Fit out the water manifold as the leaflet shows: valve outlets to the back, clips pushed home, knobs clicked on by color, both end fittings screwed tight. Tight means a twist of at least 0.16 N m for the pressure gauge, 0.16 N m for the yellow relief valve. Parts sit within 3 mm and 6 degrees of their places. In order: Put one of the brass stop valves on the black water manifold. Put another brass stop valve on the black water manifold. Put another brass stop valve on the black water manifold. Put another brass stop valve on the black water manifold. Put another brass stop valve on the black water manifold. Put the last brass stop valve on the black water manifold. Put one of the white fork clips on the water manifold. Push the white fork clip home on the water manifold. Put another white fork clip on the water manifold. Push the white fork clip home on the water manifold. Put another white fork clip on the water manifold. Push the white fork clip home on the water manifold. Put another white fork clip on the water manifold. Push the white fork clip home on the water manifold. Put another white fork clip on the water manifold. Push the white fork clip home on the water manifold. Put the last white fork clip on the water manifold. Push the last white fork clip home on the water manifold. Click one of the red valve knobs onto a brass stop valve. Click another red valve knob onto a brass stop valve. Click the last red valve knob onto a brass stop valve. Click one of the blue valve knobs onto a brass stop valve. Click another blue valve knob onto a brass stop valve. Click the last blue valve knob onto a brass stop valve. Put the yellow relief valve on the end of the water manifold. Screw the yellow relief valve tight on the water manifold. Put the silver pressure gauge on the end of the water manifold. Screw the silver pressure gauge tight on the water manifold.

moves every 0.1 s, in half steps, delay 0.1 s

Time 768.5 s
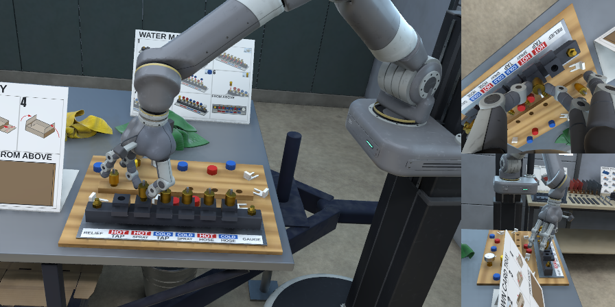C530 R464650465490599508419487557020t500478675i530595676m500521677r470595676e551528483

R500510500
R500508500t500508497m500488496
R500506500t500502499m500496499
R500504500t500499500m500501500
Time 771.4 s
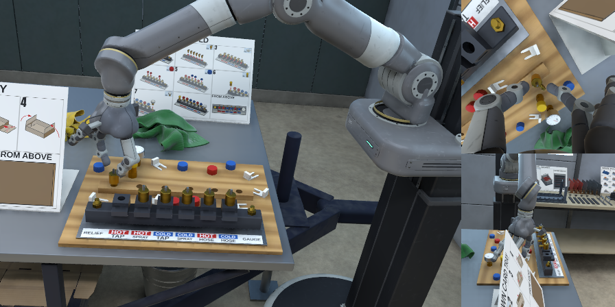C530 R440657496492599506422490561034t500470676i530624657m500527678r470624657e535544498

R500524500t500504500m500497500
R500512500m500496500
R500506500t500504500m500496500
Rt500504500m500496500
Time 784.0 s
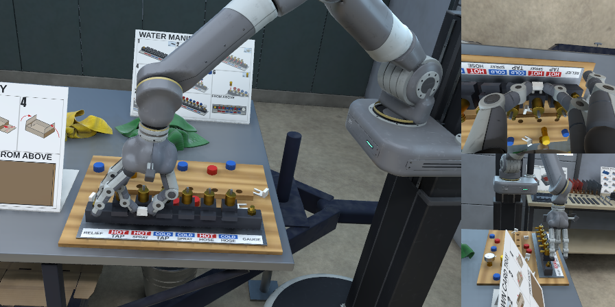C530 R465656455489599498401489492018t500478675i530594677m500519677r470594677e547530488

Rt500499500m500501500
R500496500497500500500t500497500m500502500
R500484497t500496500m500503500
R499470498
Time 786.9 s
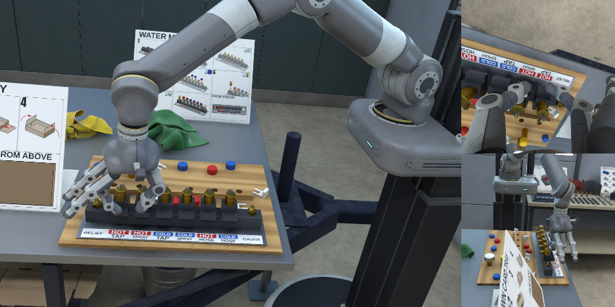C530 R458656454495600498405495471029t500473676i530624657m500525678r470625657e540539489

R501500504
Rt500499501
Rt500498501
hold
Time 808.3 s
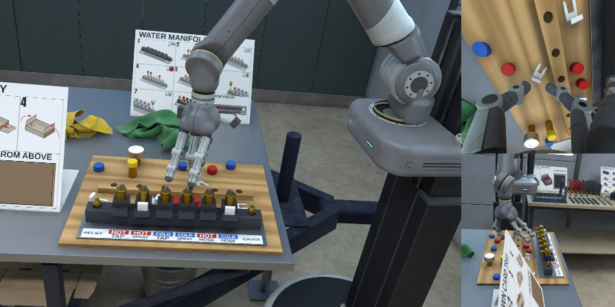C530 R492661513499600492462492408030t500472676i530624657m500526678r470621660e554515518

R502500499501586502500
R500498500501562502500r500504496
R500500500501538502500
R500500500500518500500
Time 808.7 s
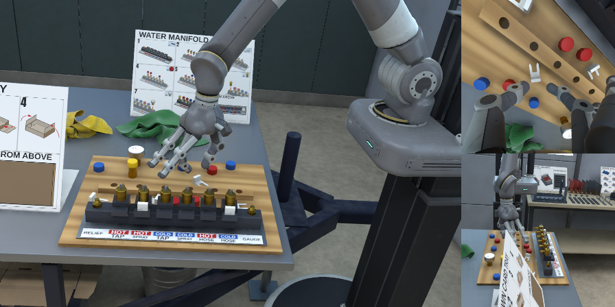C530 R492661513494600495418492443033t500471676i530624657m500527678r470621660e557514509

hold
hold
hold
R503506500501504502500
R504514502501506502500
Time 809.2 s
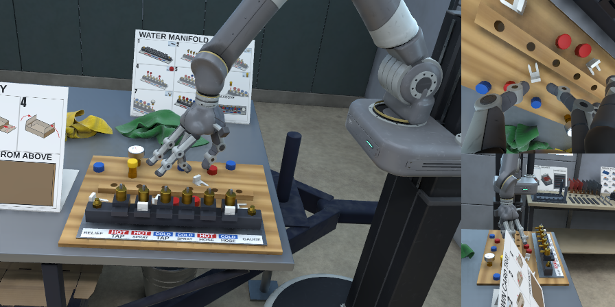C530 R492661513494600495416492447033t500471676i530624657m500527678r470621660e557514508

R502524503
R501532502
R500528500
R500518500t500504500m500495500r500504497
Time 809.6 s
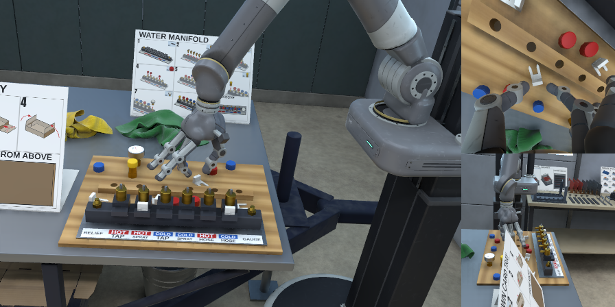C530 R492666513493600496414492449033t500471676i530624657m500527678r470621660e554517508

R500510500t500505500
R500506500m500495500
Rt500505500m500494500
Rt500505500m500495500
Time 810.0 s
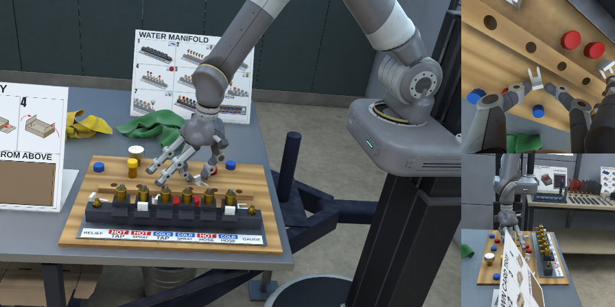C530 R492669513493600496414492449025t500475676i530624657m500523678r470624657e552518508

Rt500500501m500499500
Rt500503499i500499501m500494498r500498502
Rt500506497i500495505m500488495r500493506
Rt500509496i500493506m500485494
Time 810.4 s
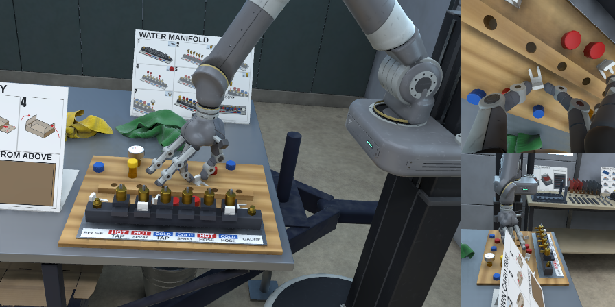C530 R492669513493600496414492449022t500476676i530624657m500521679r470625657e552518508

R500498500i500492506r500493506
R500482500t500510497i500492506m500486495r500492506
R500460497500496500500i500492506r500492506
R504426479500478500500i500492505r500492506
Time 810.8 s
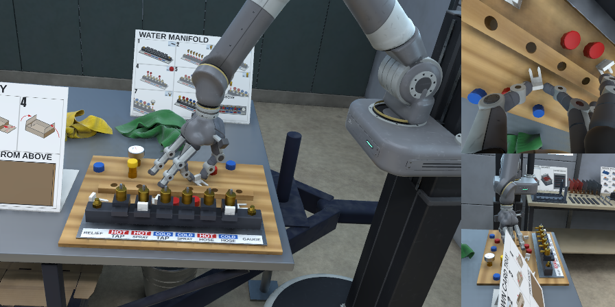C530 R492668513493600496414492449019t500477675i530616664m500519678r470616664e553517508

R508398455502454499500i500492505m500485495r500492505e566450493
R512382432502426499500i500492505r500495503e573448495
R513384413500404497500i500492505e567456503
R514408405500394497500i500492505r500496502
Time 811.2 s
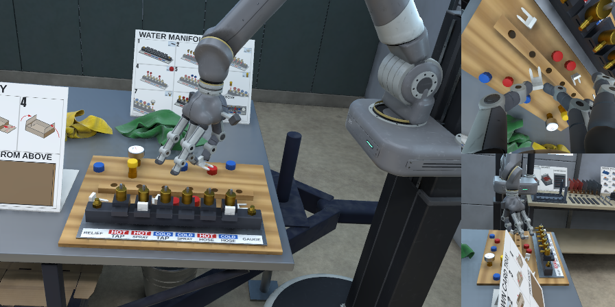C530 R494647504494600494436492424019t500477675i530606671m500519678r470606671e567507508

R514438405500392497500
R514468402500392497500r500495503
R514490402500392497500r500496502
R515502401500392497500
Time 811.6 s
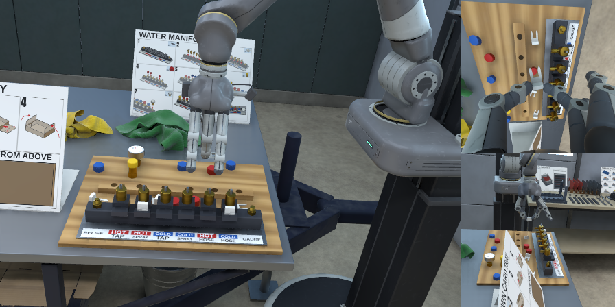C530 R497632483500600493512493401019t500477675i530599675m500519678r470602673e573503508

R514506402500394500500
R514522405500396500500r500498501
R513546410499404498500
R510576433499428498500e450544463
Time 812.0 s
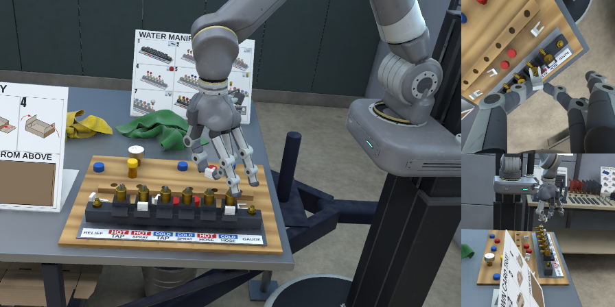C530 R501634462506600497581493442019t500477675i530598675m500519678r470599675e567508503

R506592457500454500500
R504576479498478501500
R502550496498494501500
R501522504498500501500
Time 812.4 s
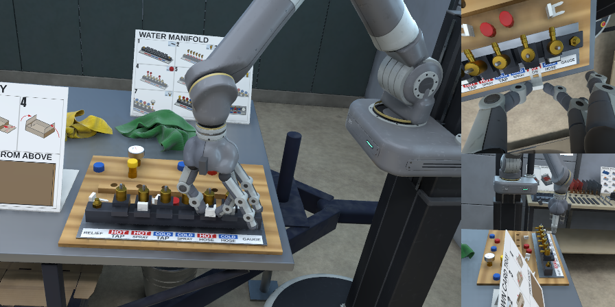C530 R502651451508600500597492478019t500477675i530598675m500519678r470598675e556517496

hold
R500500500
hold
hold
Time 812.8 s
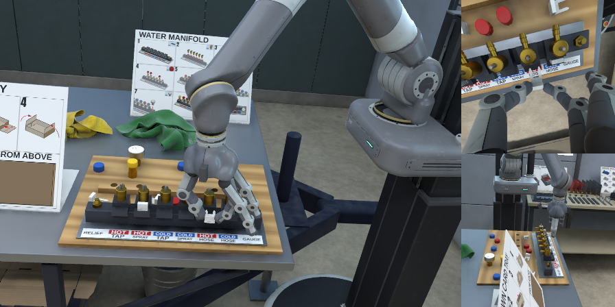C530 R502654451508600499597492478019t500477675i530598675m500519678r470598675e555518496

R498502504
R495504507500502500500
R491506507499504498500
R493506508
R497504510
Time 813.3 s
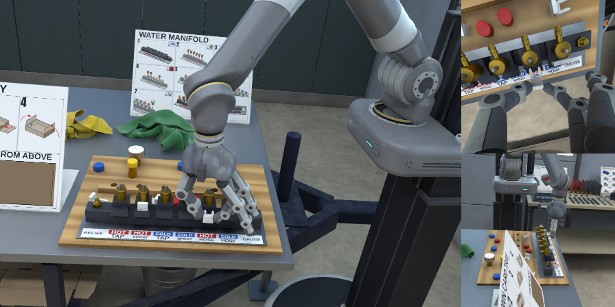C530 R501655452508600499597492476019t500477675i530598675m500519678r470598675e554519497

R499500511
R499498511
R500498513
R500500513
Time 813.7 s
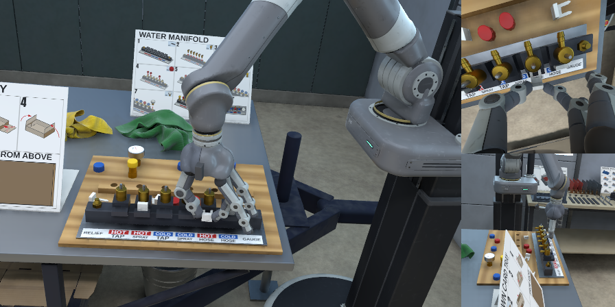C530 R501656455508600499597492476019t500477675i530598675m500519678r470598675e554519498

R500500510
R499500506
R498500504
hold
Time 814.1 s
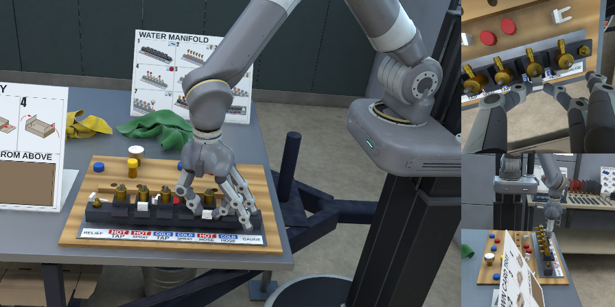C530 R501656457508600499597492476019t500477675i530598675m500519678r470598675e554519499

hold
hold
R500500500503500500500t500505498m500491497r500499500
R500498500507500499500t500501500m500498500r500499500
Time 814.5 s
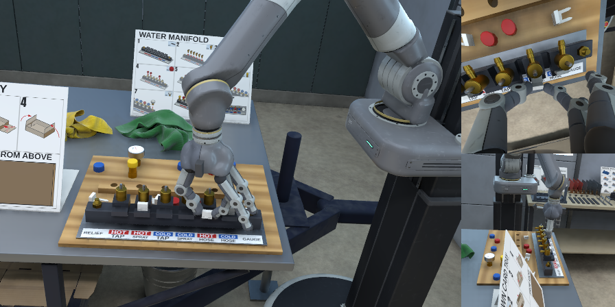C530 R501656457508600499597492476019t500478675i530598675m500519678r470598675e554519499

Rt500499500m500501500r500501500
R499498498t500497500m500502500r500501500
R500484500t500496500m500503500
R501466502500502500500
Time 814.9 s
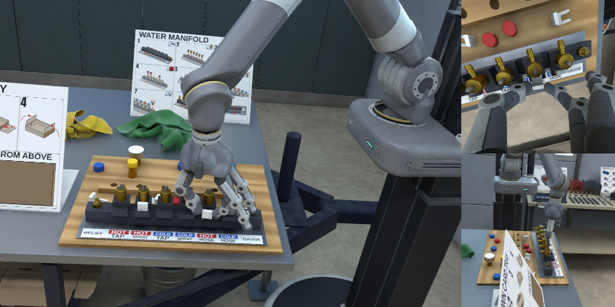C530 R500655457508600502597492476022t500476676i530598675m500522679r470598675e554519497

R500452500500512500500i500506497m500503500r500506497
R499448498500528500500i500515491r500514491
R496464495500556500500i500519487r500519487
R495486491500582500500i500516488r500518487
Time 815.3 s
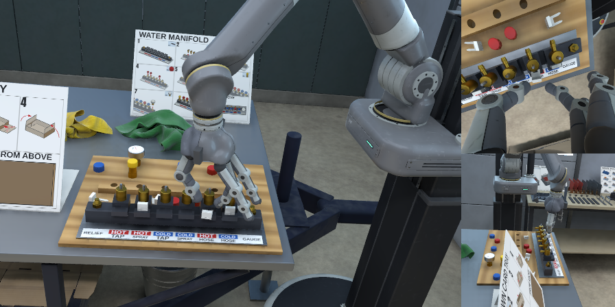C530 R500646457508600501594492466028t500473676i530604672m500524679r470604673e558515499

R493498488500596500500i500512491r500513490
R491500489498602501500i500508493r500508494
R493498491500604503500i500505496r500504496e523492471
R495498491501604502500r500502498
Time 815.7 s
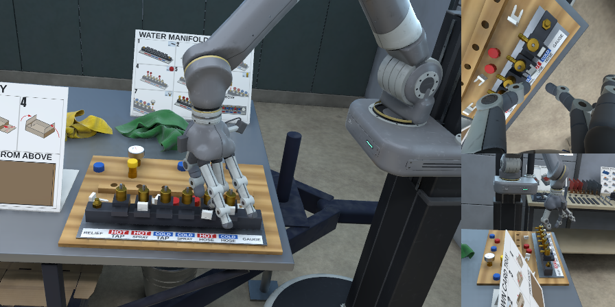C530 R499644454506600495549493413029t500473676i530623659m500525679r470622659e561513496

R496500488501602502500i500504496
R493500491502598503500i500502498r500505496
R493500491501598502500i500502498r500505496
R494504489501598502500i500503497
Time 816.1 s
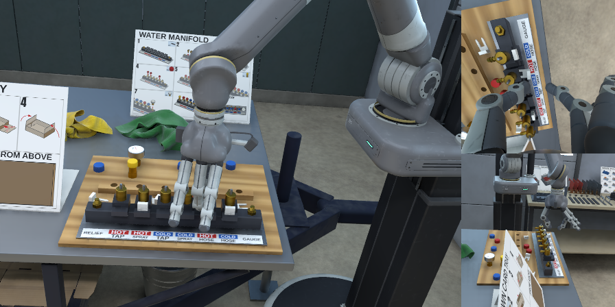C530 R497644452500600494473494404029t500473676i530623659m500525679r470621661e567512488

R494526489501598502500r500502498
R493548488503596500500e504530435
R495552491503576500500
R497544493501548502500
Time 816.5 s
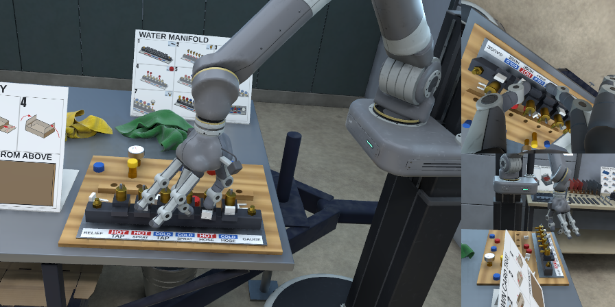C530 R496650450496600497414495449029t500473676i530622659m500525679r470624657e569516477

R499526498500524503500
R498508501498508501500
hold
hold
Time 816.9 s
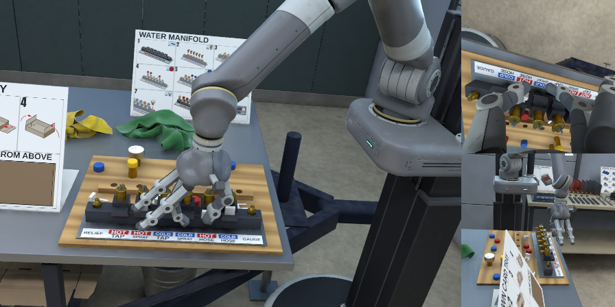C530 R495656449495600498404495471029t500473676i530622659m500525679r470625657e568520472

R501500502
R501500504
R503500507502500499500
R503500510
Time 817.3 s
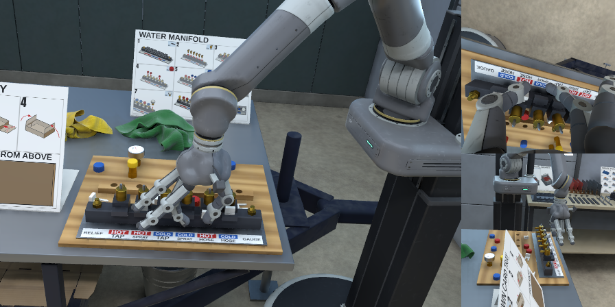C530 R495656449495600498405495471029t500473676i530622659m500525679r470625657e568520472

R502500512500498500500
R500498513
R500498513
R499500511
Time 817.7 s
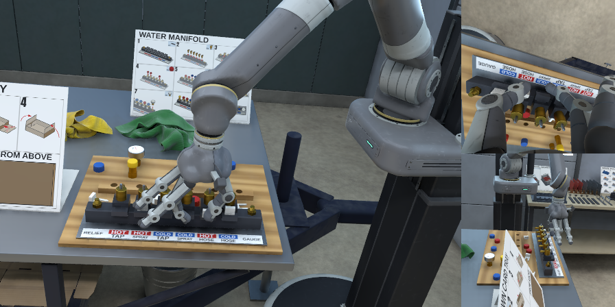C530 R495656452495600498405495470029t500473676i530622659m500525679r470625657e568519473

R499502511
R499500511
R500500513
R500500513
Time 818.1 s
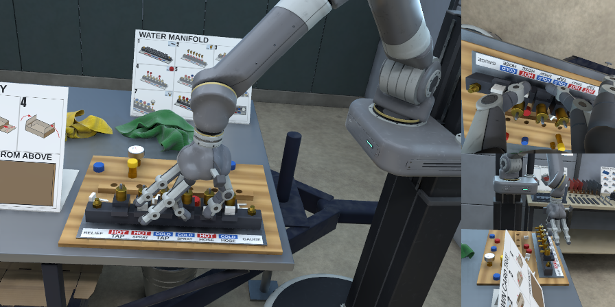C530 R495656454495600498405495470029t500473676i530622659m500525679r470625657e568518475

R500500510
R499500506
R499500506t500499500
hold
hold
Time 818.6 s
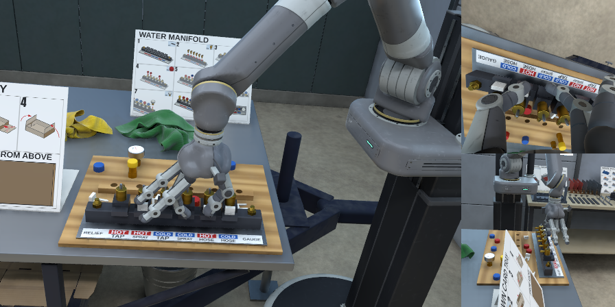C530 R495656456495600498405495470029t500473676i530622659m500525679r470625657e567518475

R500496497
R501492492t500503500i500503497m500496499
R501480494t500502500i500502498m500495499r500499501
R504464502501502502500t500505498i500499500m500491497r500495504
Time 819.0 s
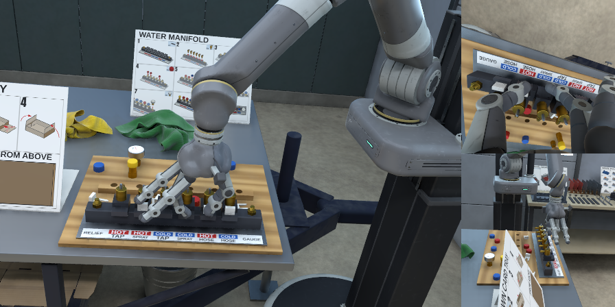C530 R495655455495600498405495470026t500474676i530622660m500523678r470625657e568518475

R516440520501508502500t500503500i500503497m500498500r500500499
R531424542500512503500t500502500m500498500r500500499
R548436569498520504500t500505499i500503498m500494498r500497502
R561466589498528504500t500500501i500505495m500499500r500502499
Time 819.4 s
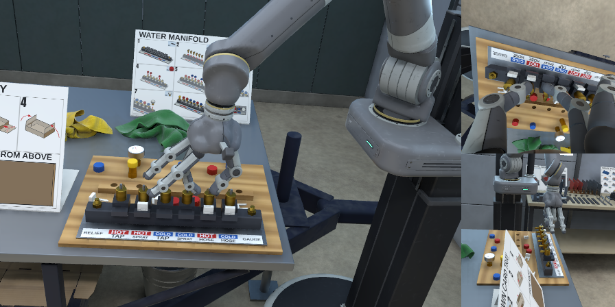C530 R500641461492600499403492477019t500477675i530620661m500519677r470623658e576510480

R566512596501530504500t500500501m500503501r500501500
R565554591501528504500r500503498
R551584574501522502500
R536592555501516502500
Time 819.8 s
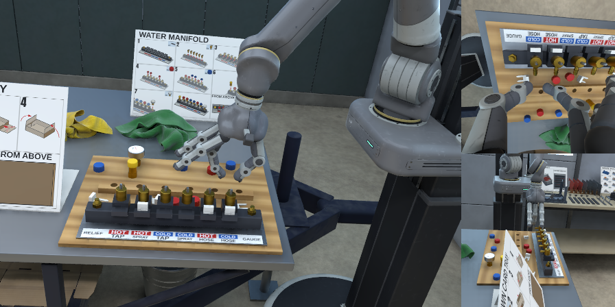C530 R514647482489599500401489498019t500477676i530624657m500520678r470624657e585502490

R519574531501510502500
R509546511
R504520502
hold
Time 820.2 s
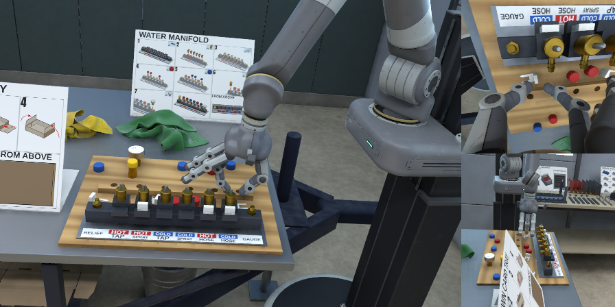C530 R518661487488599501401488505020t500477676i530624657m500520678r470625657e576506488

hold
R500506500500502500500
R497514500
R497524500
R500532500
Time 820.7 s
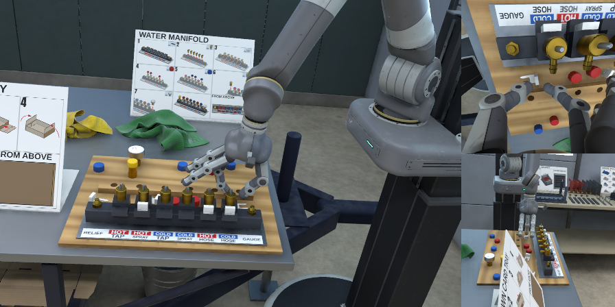C530 R517662487488599501401488505020t500477676i530624657m500520678r470625657e574508488

R500528500
R500518500498502501500t500505500m500497500
R500510500m500496500
Rt500506500m500496500
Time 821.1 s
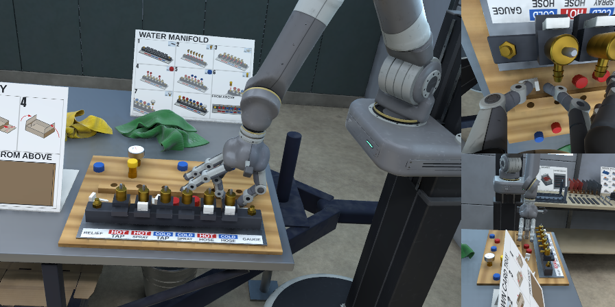C530 R517668487488599501401488506019t500478676i530624657m500520678r470625657e569511487

R500502500t500505500m500496500
Rt500505500m500496500
Rt500501500m500496500
Rt500499500m500499500
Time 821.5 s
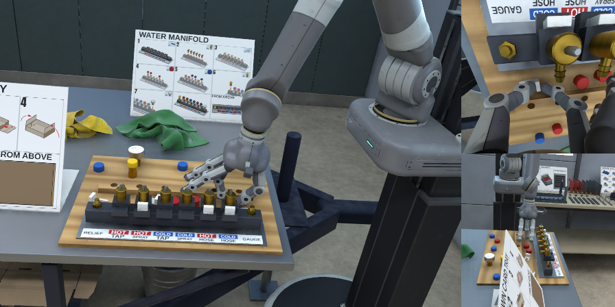C530 R517669487488599501401488506008t500484676i530624657m500515678r470625657e569511488

Rt500503499i500499501m500496499r500499501
Rt500506498i500496503m500492497r500496504
R500500500t500508497i500493506m500490496r500493506
R500486500t500509497i500492506m500489495r500491507
R503474500500506500500t500508497i500492506r500490507
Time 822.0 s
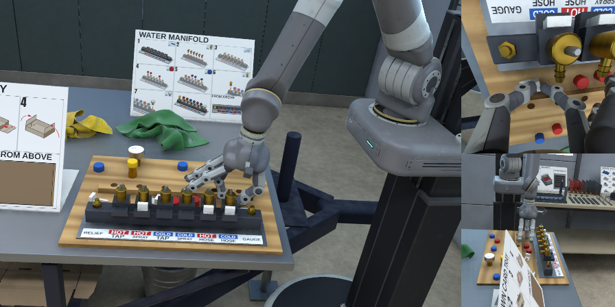C530 R517669487488599501401488506005t500485676i530621659m500513678r470621661e569511488

R511476504500528500500i500492506r500493505
R519488508500552500500i500492505
R529498510502580499500i500492505r500501499e540510438
R534500511502600499500i500492505e544518421
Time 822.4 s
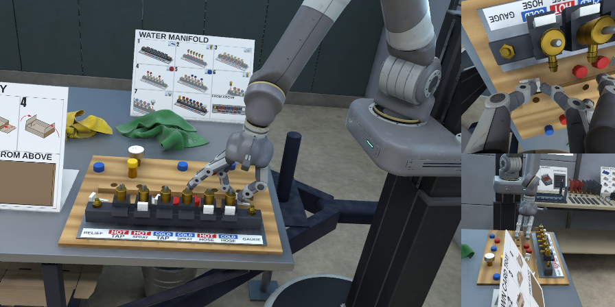C530 R520664488488599503404488527004t500486676i530611667m500513678r470606671e575509484

R539500510501606502500i500493504e544520424
R540500514501606502500i500493504r500504497e539524428
R535500515500604500500i500493504e533528435
R532502511500594500500e525530444
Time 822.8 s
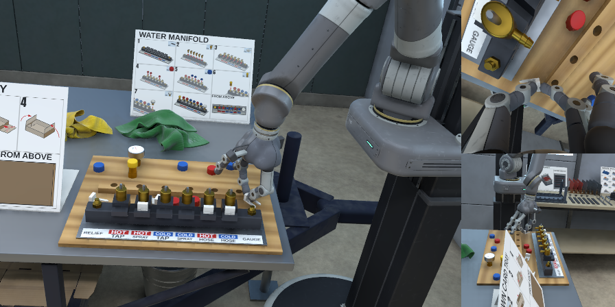C530 R528664491494599510452488587004t500486676i530602672m500513678r470603673e584513469

R522512508502566499500i500494503e510528461
R513520507502538499500e494524477
R507520505500516500500
R501516502500504500500
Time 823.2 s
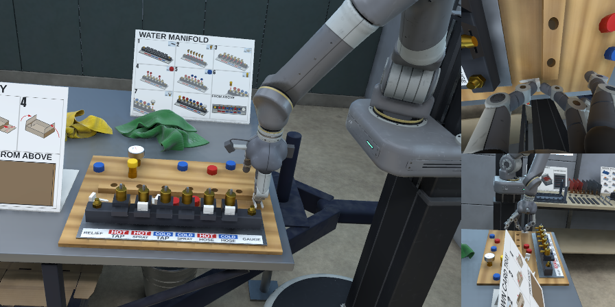C530 R533667493500599512503488599004t500486676i530596675m500513678r470602674e587518460

R500510500
hold
hold
hold
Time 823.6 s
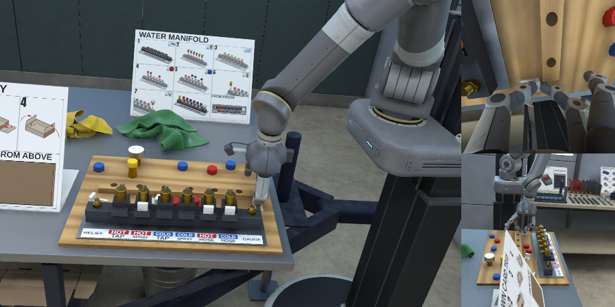C530 R534669493501599512505488599004t500486675i530595676m500513678r470602674e585520459

R500500500501500504500t500503499m500494498r500503498
R503500500501498507500t500500501m500499500r500501500
R503500500499498506500t500498500m500501500
R500498500t500497500m500503500
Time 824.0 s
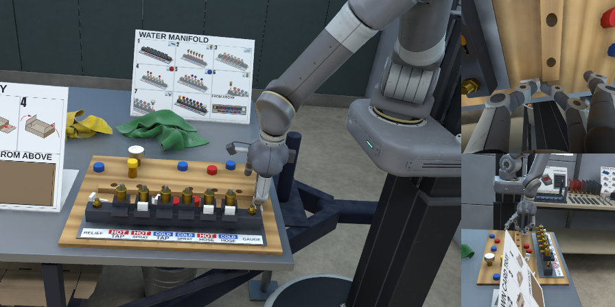C530 R534669493497599512505488599005t500486676i530595676m500514678r470602674e586519460

R500484500500502500500t500496500m500504500
R500468500500506500500t500493500i500508496m500506500r500507496
R500464500500526500500i500519490m500504500r500513491
R500472500499552498500i500520489r500515489
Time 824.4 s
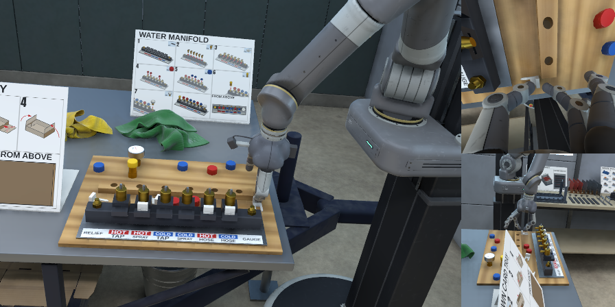C530 R534664493497599512510488599015t500481676i530599674m500519678r470605672e589517461

R497486500496578498500t500491500i500519488m500507500r500514489
R498496501496598498500i500512490r500511491
R500500503496604498500i500508493
R498500501496598501500i500505496
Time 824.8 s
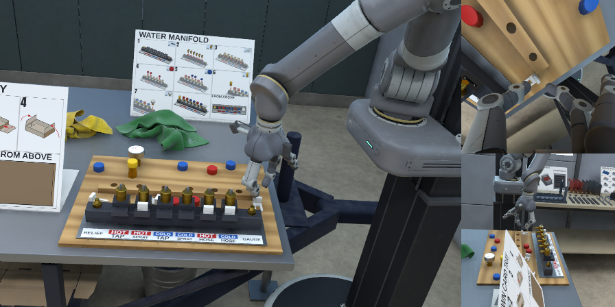C530 R534661493505600509567490574030t500473676i530620660m500526678r470622659e592522454

R498500501496574501500r500502498
R500500500497546500500i500501499
R498500501498522501500
R500500500
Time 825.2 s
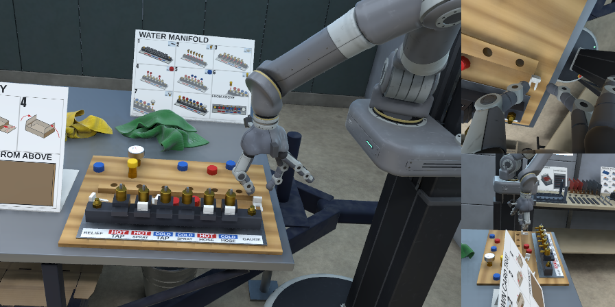C530 R534661493507600503594492533033t500471676i530623658m500527678r470624657e590528449

Ri500504496
Ri500505496
R500502500
R499506498499496498500
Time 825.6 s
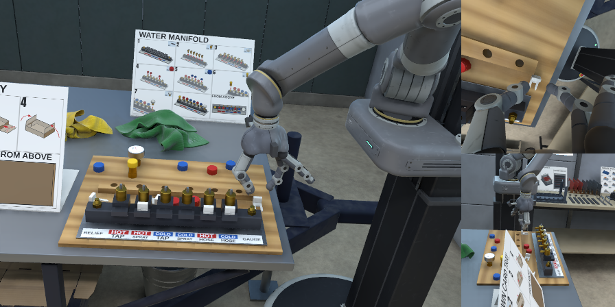C530 R534661493507600503594493532033t500471676i530623658m500527678r470625657e591528448

R498512497500494497500i500501499
R498524497
R499532498
R500528500
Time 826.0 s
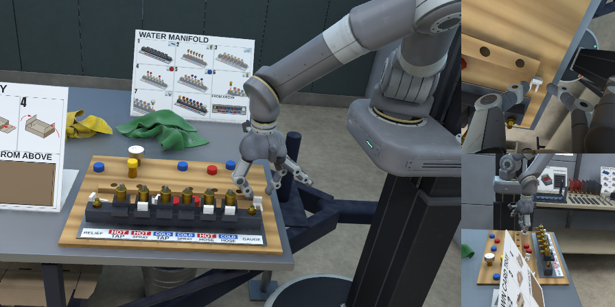C530 R533665493508600503593491535033t500471676i530625657m500527678r470625657e588530448

R501518502t500504500m500496500
R501510502t500505500m500495500
R500506500t500505500m500495500
Rt500505500m500495500
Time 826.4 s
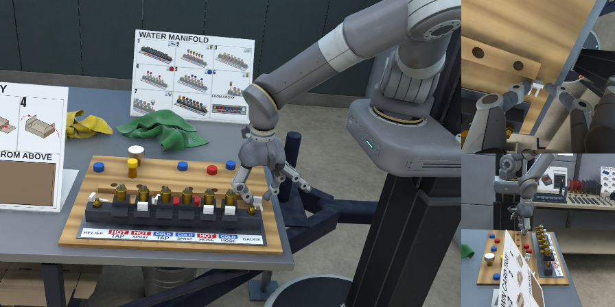C530 R533669493508600503593491535026t500474676i530625657m500523678r470625657e586533447

Rt500505500m500495500
Rt500505500m500495500
Rt500502499i500499501m500497499
Rt500504498i500496503m500493497r500496503
Rt500507497i500493506m500488495r500493506
